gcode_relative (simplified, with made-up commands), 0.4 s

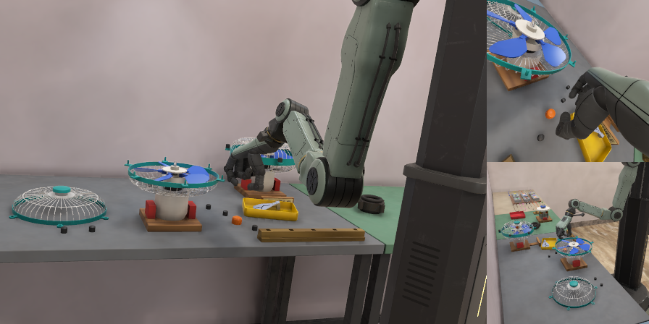R 531 -230 104, -1 0 -100, 100 -4 -1, 24, tips 22 26 128, 22 86 130, 8 53 90, -14 49 80. Base. Camera -369 885 466, 62 -76 -20, -75 -65 12

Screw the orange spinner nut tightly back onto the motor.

G91 G1 X0.0 Y0.0 Z0.0 A0.0 B0.0 C0.0 S95.6
M100 (thumb) -2.0 -36.8 19.4
M100 (index) 3.5 35.4 19.4
M100 (middle) -0.3 59.5 60.5
